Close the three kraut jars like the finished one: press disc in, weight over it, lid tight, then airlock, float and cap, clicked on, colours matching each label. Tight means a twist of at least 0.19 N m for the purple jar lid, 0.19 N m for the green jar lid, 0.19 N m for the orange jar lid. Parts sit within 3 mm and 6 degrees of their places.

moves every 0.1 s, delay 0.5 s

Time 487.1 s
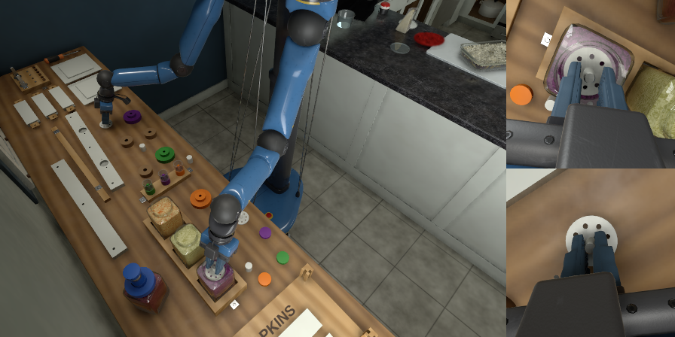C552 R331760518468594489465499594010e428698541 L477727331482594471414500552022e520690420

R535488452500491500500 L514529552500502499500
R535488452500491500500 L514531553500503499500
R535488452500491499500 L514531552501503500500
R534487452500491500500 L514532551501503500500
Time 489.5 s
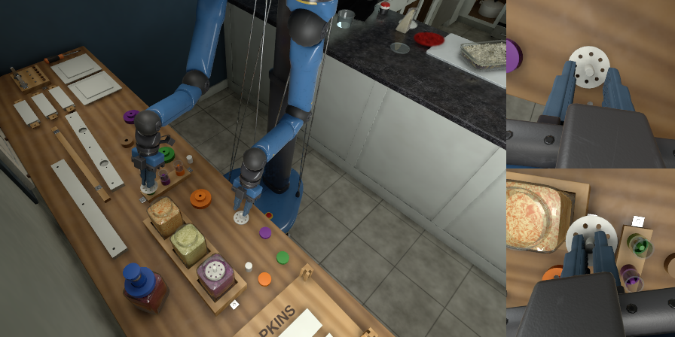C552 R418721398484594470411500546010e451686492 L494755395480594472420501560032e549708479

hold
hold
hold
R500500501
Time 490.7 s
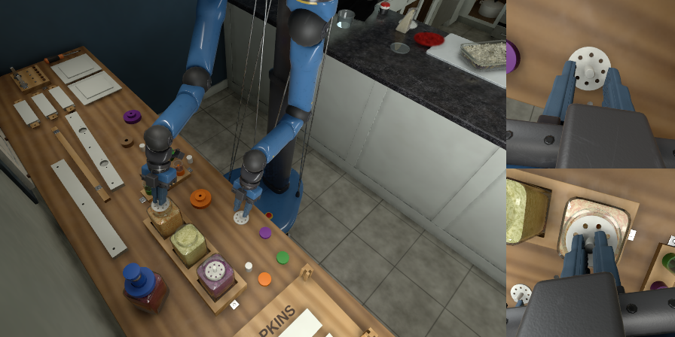C552 R429722383487594468407500538010e454674479 L494758395480594472420501560032e549708479

R501505500
hold
hold
R500500501500500500511 L500500500500500500477
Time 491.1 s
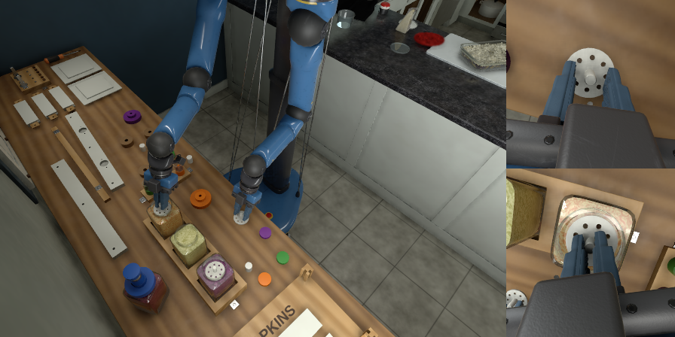C552 R429729383487594468407500538010e455674480 L494763395480594472420501560032e549708479

hold
hold
hold
R500500500
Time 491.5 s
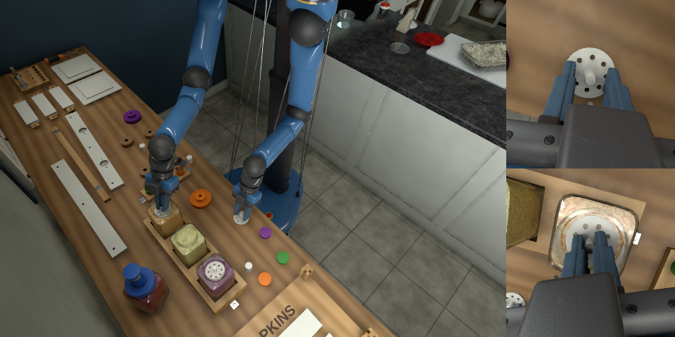C552 R430731383487594468407500538010e455674480 L494764395480594472420501560032e549708479

hold
L500499500500500500497
hold
hold
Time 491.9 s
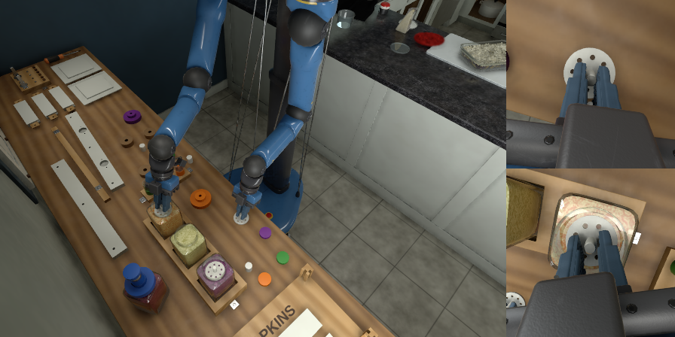C552 R430731383487594468407500538022e455675480 L494764395480594472420501560011e549708479

hold
R500486500 L500489501
R499473502500500500540 L499476500
R493471510500501500540 L493464494
R487477521500503500540 L486458486500501500500
R480491532500505500540 L478457479
R474505540501506500540 L472460474500502500500
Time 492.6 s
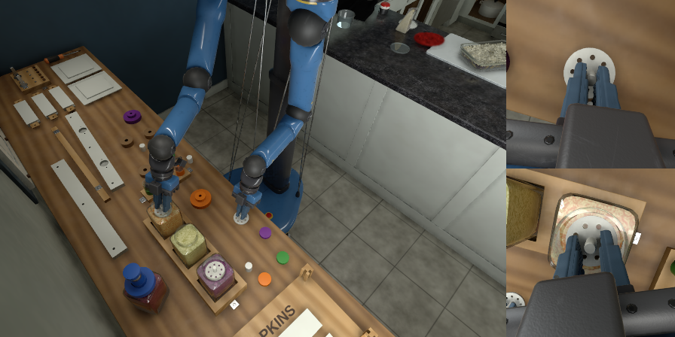C552 R430731383487594468407500538021e455675480 L494764395480594472420501560011e549708479

R469514546501507499540 L469462472
R468517549500508500540 L469463472501502500500
R468518551500509500535 L469462472
R468518551500509500500 L469463471500502500500
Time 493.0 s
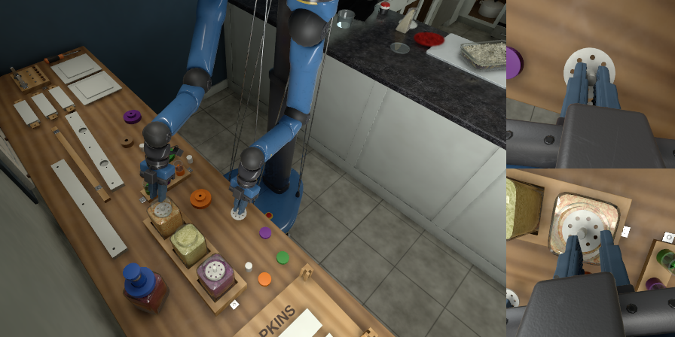C552 R426719389486594468409500541021e453681486 L490747391480594472420501560011e543709470

R468519551501509500500 L467469469
R469520550501509500500 L466477468500502501500
R468519550500509500500 L468486470
R468519550500509501500 L472496474499501500500
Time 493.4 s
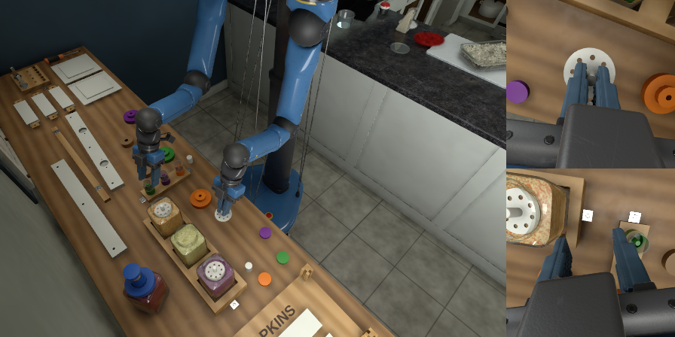C552 R412725410483594470414500551060e450693502 L476730378479594473422500562011e530706451

R469519550501509501500 L479504481499501500500
R469518550501509500500 L487509488
R469518550500508500500 L495507494
R469518550500508500500 L499503499
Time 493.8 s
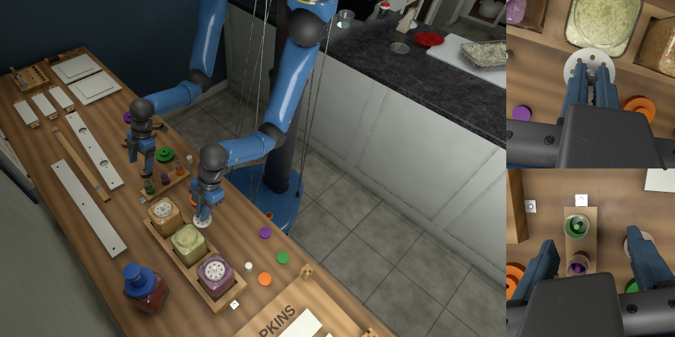C552 R400732430480594473421501561073e450699513 L463718366478594474423500564011e519700438

R469518551500509501500
R469518550500509501500
R471518546501508500500
R474516540501507500500
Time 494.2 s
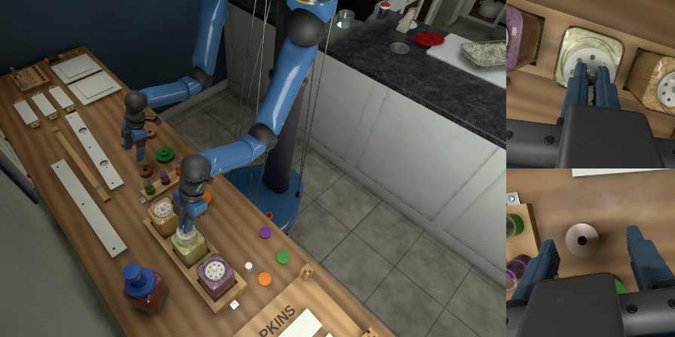C552 R386741452476594476430500571073e450703526 L453719357478594474424500565011e512694431

R481515530500505500500
R488513519500503501500
R495508509
R499502503 L501499500
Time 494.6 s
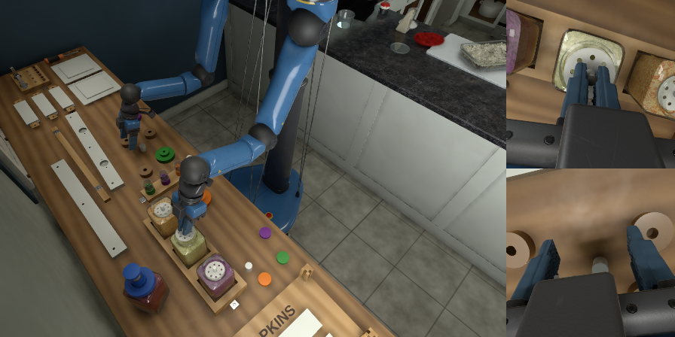C552 R372749475473594479440501580073e451706535 L453720357478594474424500565011e512694431

hold
hold
hold
hold
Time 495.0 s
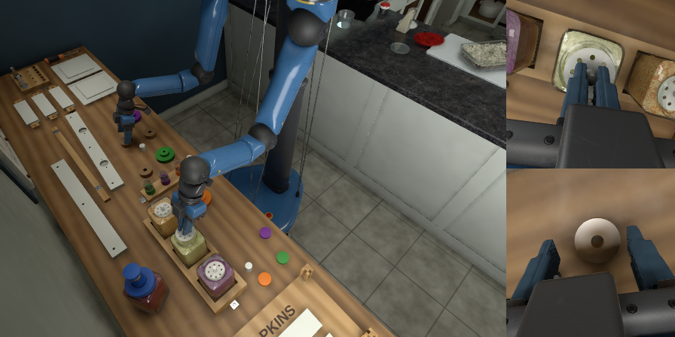C552 R363756488471594481446501584073e450706538 L453720357478594474424500565011e512694431

R500506500 L500503500
R500511500 L500506500
R501510500 L500511501
R501507500 L500515500
R500506500 L501517500
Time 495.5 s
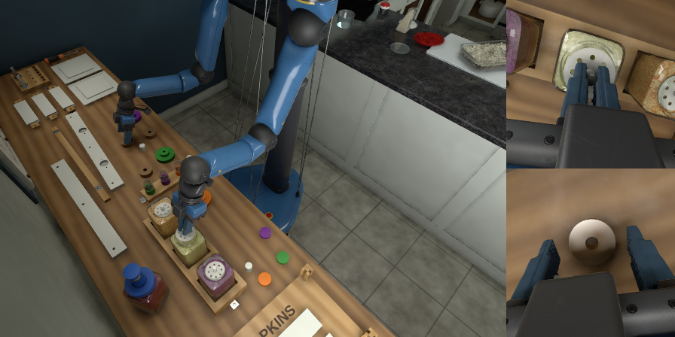C552 R362757489471594481446500584073e450706538 L453720357478594474424500565011e512694431

R500506500 L501516500
L500512500
L500508501
hold
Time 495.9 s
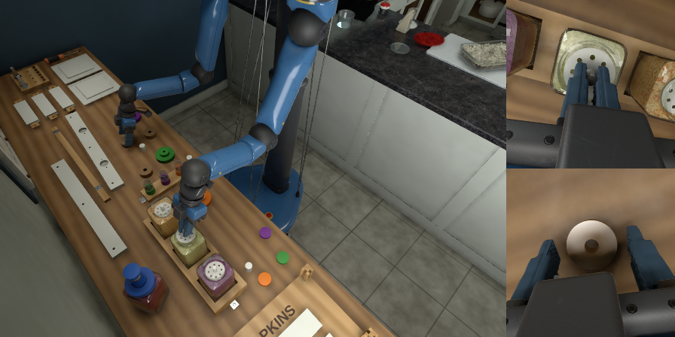C552 R362761489471594481446500584073e450706538 L453724357478594474424500565011e513695432

hold
R500500500500500500474 L500500500500500500511
hold
hold
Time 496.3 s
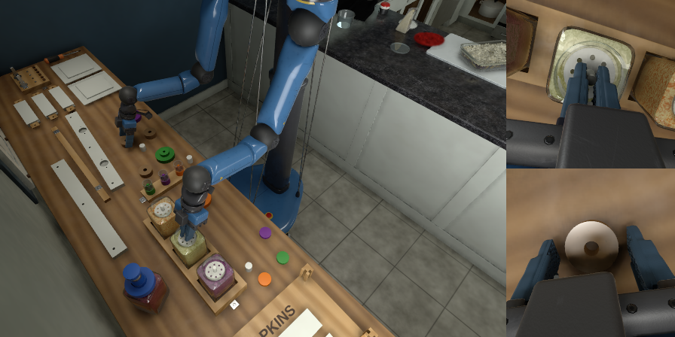C552 R362763489471594481446500584073e450706538 L453731357478594474424500565011e514696433

hold
hold
hold
hold
hold
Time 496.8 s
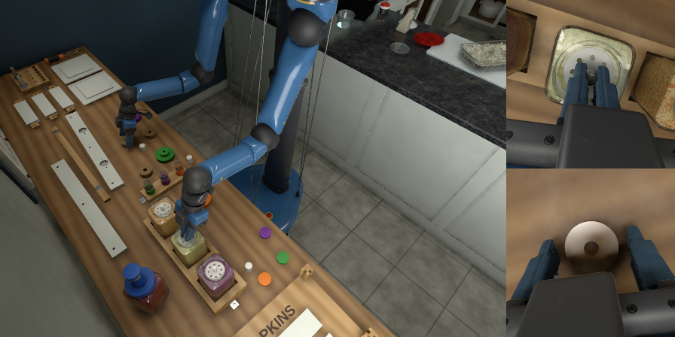C552 R362763489471594481446500584073e450706538 L453731357478594474424500565021e514696433

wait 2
R500487501500496500500 L500486500
R500473500500489500500 L499473502500500500540
R500465500500477500500 L493469511500501500540
R500463501501466500500 L486474522500503500540
R500466501500465500500 L478485533500505500540
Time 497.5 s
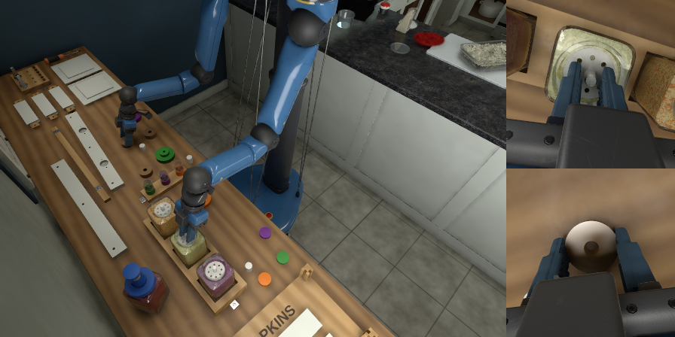C552 R362763489471594481446500584051e450706538 L453731357478594474424500565022e514696433

R500472500500471499500 L472497542500507500538
R500484500500483499500 L468503547501508500500
L466504550501508500500
L465503551500509500500
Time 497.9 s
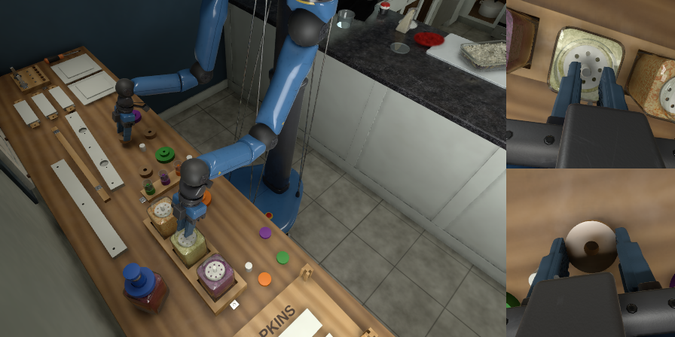C552 R362753489475594476431500573051e448706539 L452722359477594474425500566022e512695432

L466504552500509500500
R500499500 L466508552500509500500
L467514550500509500500
L468520548501509500500
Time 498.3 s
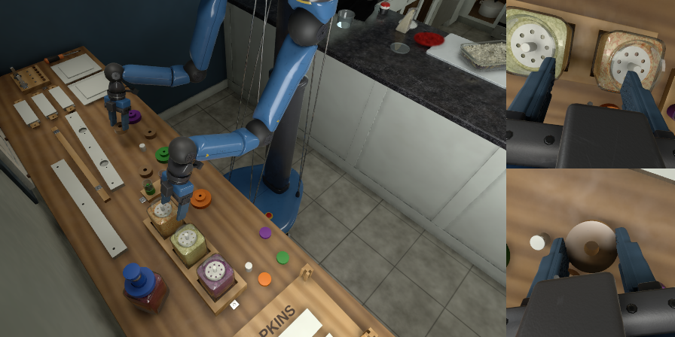C552 R362741489488594468407500538051e442704538 L438719379475594477433500574074e508697441

L468524547501509501500
L468526547500509501500
L470527546500508500500
L470528545501508500500
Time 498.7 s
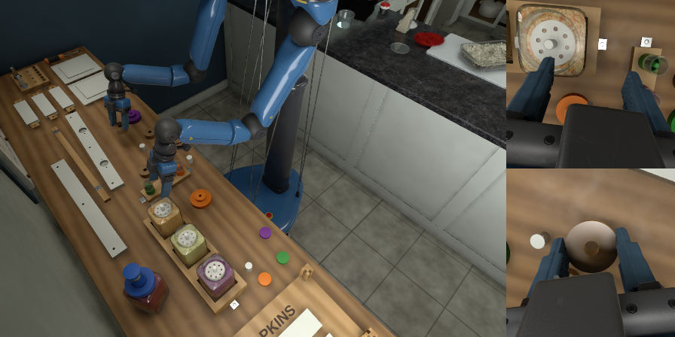C552 R362741489487594468407500538051e442704538 L425721400472594480442501581074e505697448

L470530544501509501500
L473534540500509501500
L477537534500508501500
L484532523500506501500
